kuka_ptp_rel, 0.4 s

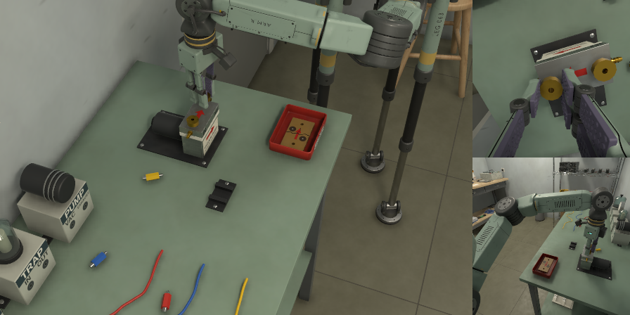R joints 15 115 83 85 66 98 -155, 478 -471 129, 0 0 -100, 78 -63 0, 24. Torso joints 587. Base. Camera 1483 -398 1057, -66 0 -75, 1 100 -2

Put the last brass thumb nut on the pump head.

PTP_REL {A1 -0.28, A2 -0.48, A3 0.39, A4 0.85, A5 0.36, A6 -0.71, A7 -0.27}
GRIP(20.8)
